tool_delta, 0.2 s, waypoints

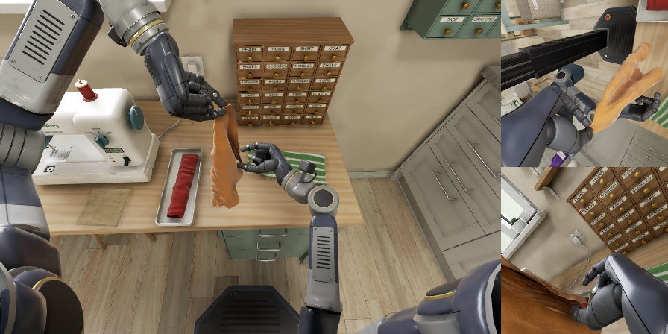R -19 478 365, -97 18 17, 18 0 98, 22, tips 15 21 124, 15 72 125, 6 43 74, -10 40 66, -21 39 60. L -56 269 319, 81 56 19, 17 -53 83, 0, tips 15 -40 123, 17 -54 124, 6 -45 63, -10 -43 56, -22 -42 51. Base. Head 0 55. Camera 903, 0 82 57, 100 0 0

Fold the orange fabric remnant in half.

R501498513500500500499t500500500i500500500m501500500r500499500l500500500 L500500501499501499500t501489496i502512495m500500500r500500500l500500500 B500500500
